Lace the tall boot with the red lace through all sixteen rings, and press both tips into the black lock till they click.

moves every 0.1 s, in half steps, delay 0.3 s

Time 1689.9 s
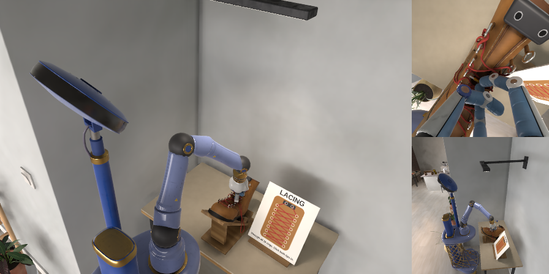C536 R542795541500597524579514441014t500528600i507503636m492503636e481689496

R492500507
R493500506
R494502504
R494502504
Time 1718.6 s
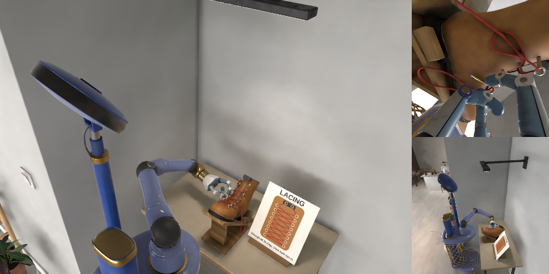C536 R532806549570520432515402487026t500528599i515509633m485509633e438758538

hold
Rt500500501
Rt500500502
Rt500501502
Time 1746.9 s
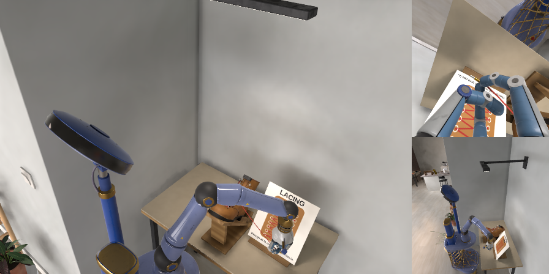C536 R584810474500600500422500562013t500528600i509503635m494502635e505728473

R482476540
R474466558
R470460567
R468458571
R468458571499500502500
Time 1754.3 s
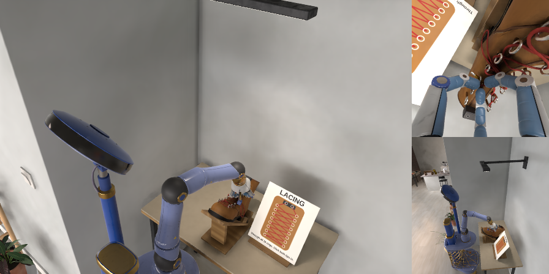C536 R551792542523590537421495561019t500485632i515510631m484510631e476718468

R496482494
R494480493
R495482491
R496486494
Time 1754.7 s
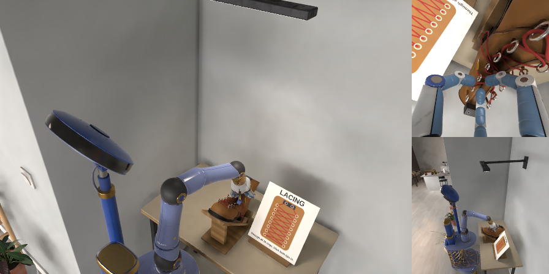C536 R550790541523590538420495560020t500482632i515509633m485509633e475718466

R499490497
hold
R500500500
hold
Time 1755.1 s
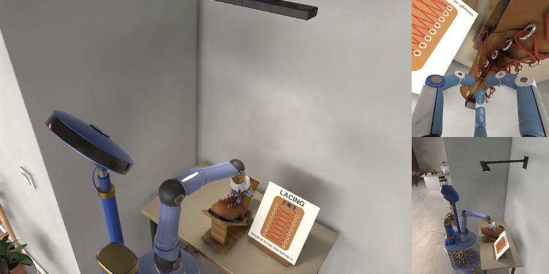C536 R549787540523590538421495560020t500482632i515509633m485509633e473717465

hold
hold
hold
hold
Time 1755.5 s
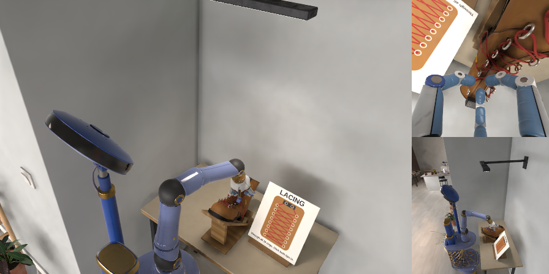C536 R549787540523590538421495560020t500482632i515509633m485509633e473717465

hold
hold
hold
hold
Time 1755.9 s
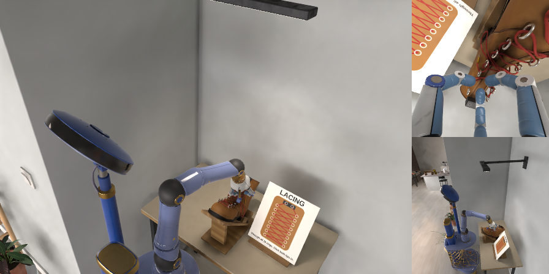C536 R549787540523590537421495560020t500482632i515509633m485509633e473717465

hold
hold
hold
hold
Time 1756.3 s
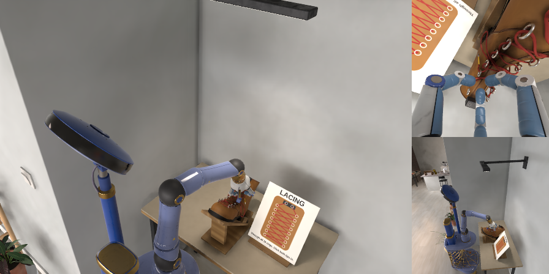C536 R549787540523590537421495560020t500482632i515509633m485509633e473717465

hold
hold
hold
hold
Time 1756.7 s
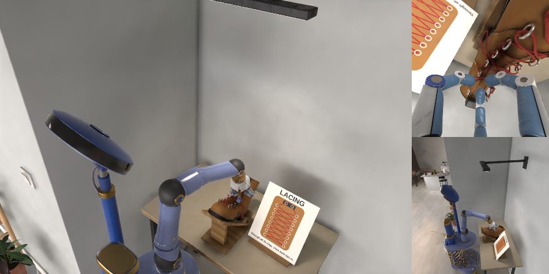C536 R549787540523590537421495560020t500482632i515509633m485509633e473717465

hold
hold
hold
hold
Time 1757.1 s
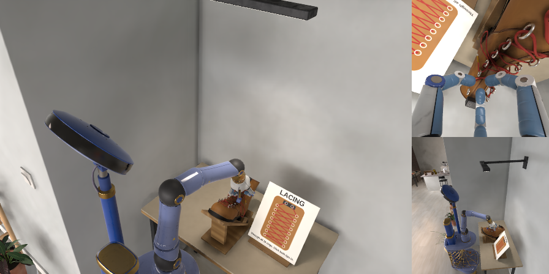C536 R549787540523590537421495560020t500482632i515509633m485509633e473717465

hold
hold
hold
hold
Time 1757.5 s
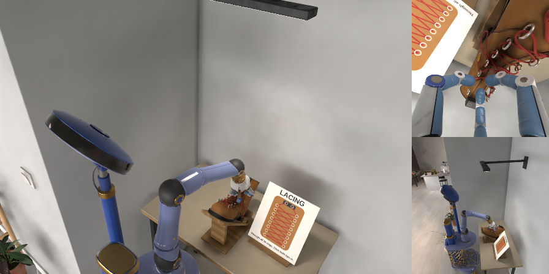C536 R549787540523590537421495560020t500482632i515509633m485509633e473717465

hold
hold
hold
hold
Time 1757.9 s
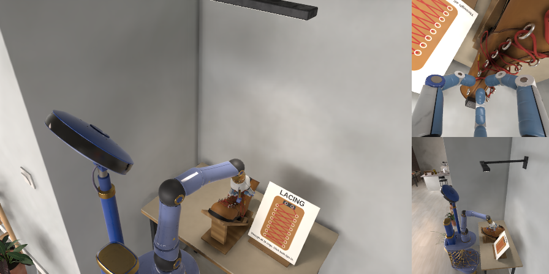C536 R549787540523590537421495560020t500482632i515509633m485509633e473717465

hold
hold
hold
hold
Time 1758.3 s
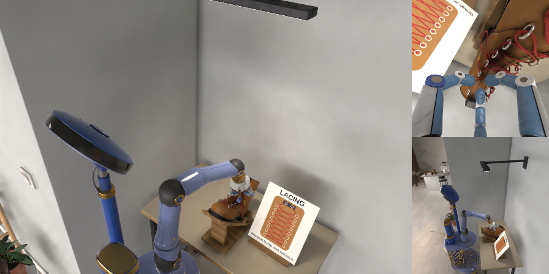C536 R549787540523590537421495560020t500482632i515509633m485509633e473717465

R501500498501500503500
R506502496504498515500
R513504495508498530500
R523508493514498546500
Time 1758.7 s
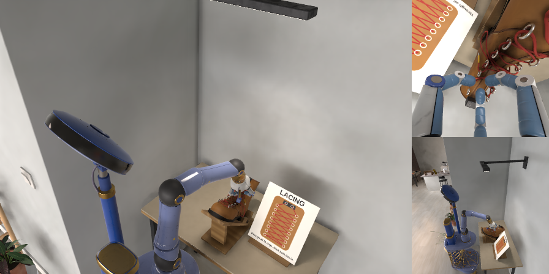C536 R549787539522590538421493560020t500482632i515509633m485509633e474717465

R528510491519496559500t500501500
R531514490525494566500
R528520491529492568500
R522532490532490565500
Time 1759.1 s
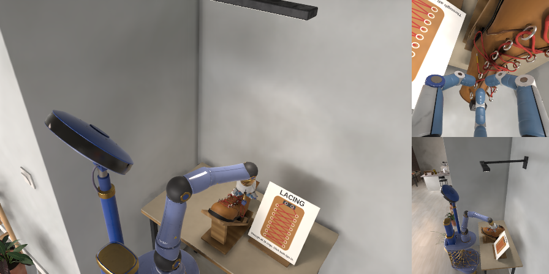C536 R553788538488587548428460556019t500482632i515509633m485509633e485720473

R519544491535488564500
R516550494536488560500
R513550495535488558500
R508540497528490545500
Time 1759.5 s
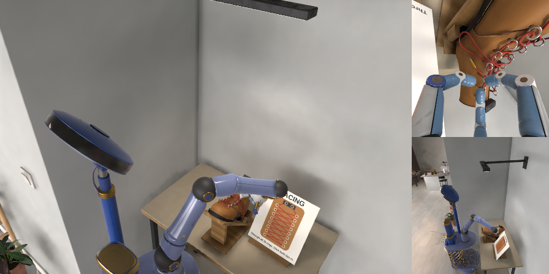C536 R556793537453564561448424540019t500483632i515509633m485509633e509732481

R506528496519494531500e555550490
Re527524488
hold
hold
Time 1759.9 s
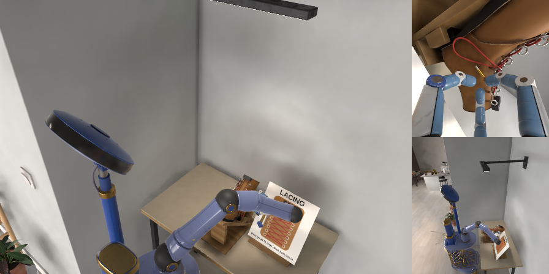C536 R558801536433533566474406521019t500483632i515509633m485509633e527746480

hold
hold
hold
Rt500504504
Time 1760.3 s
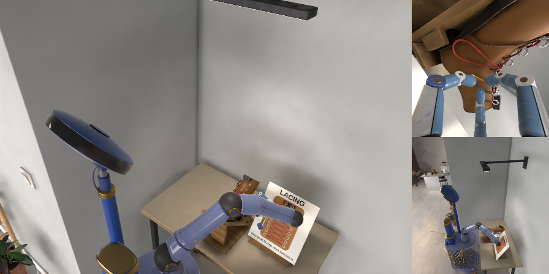C536 R558801536432531567475405519019t500483632i515509633m485509633e528747480

hold
Rt500509497
Rt500510495
Rt500510495
